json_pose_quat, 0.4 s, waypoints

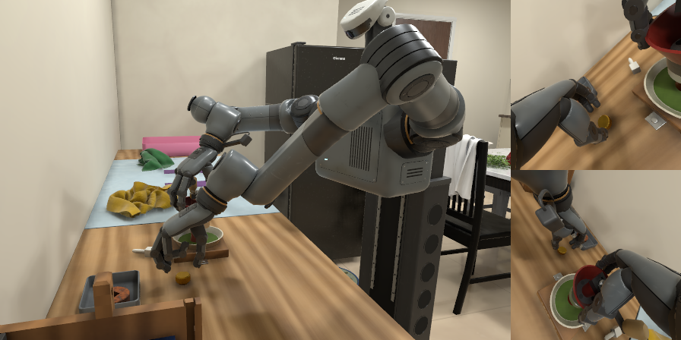R 497 -122 924, -1 0 -100, 98 21 -1, 80, tips 17 -4 123, 28 94 125, 6 91 125, -14 43 56. L 584 18 847, 0 0 -100, -94 34 0, 44, tips 17 -17 123, 26 -77 124, 6 -77 125, -13 -40 67. Base. Camera 805 707 1204, -48 -85 -22, -87 49 1
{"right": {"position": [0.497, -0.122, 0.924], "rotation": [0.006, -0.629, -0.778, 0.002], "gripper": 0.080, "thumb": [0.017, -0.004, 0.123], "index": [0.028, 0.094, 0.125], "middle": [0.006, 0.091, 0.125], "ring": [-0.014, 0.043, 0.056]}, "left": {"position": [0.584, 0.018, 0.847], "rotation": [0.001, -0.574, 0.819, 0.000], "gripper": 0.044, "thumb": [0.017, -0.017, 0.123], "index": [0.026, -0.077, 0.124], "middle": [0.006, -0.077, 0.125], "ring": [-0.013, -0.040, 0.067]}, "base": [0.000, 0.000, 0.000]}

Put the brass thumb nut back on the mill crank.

{"right": {"position": [0.497, -0.122, 0.926], "rotation": [0.006, -0.629, -0.777, 0.003], "gripper": 0.065, "thumb": [0.018, 0.019, 0.125], "index": [0.028, 0.079, 0.126], "middle": [0.004, 0.084, 0.124], "ring": [-0.013, 0.042, 0.057]}, "left": {"position": [0.583, 0.019, 0.843], "gripper": 0.035, "thumb": [0.017, -0.022, 0.123], "index": [0.026, -0.075, 0.125], "middle": [0.006, -0.074, 0.124]}}
